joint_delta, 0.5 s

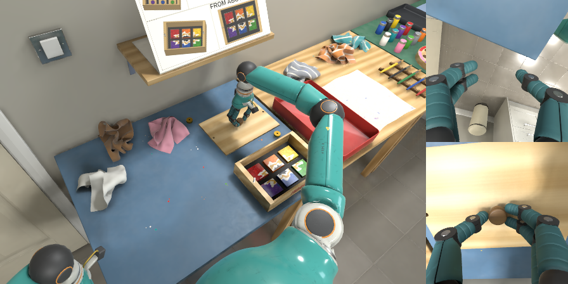R joints 124 82 -93 72 105 -86 -74, 602 -419 32, 0 -1 -100, 0 100 -1, 24, tips 0 -22 145, 12 20 146, -12 19 146. L joints 63 107 -7 144 -64 91 -94, 312 279 72, 0 0 -100, -95 -33 0, 58, tips 0 38 146, 12 -37 147, -12 -38 147. Torso joints 312. Base. Camera 33 137 862, 50 -38 -78, -56 -82 3

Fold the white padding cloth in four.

R500500500500500500500521t500491500i500511500m500511500 L500500500500500500500499t500500500i500500501m500500500
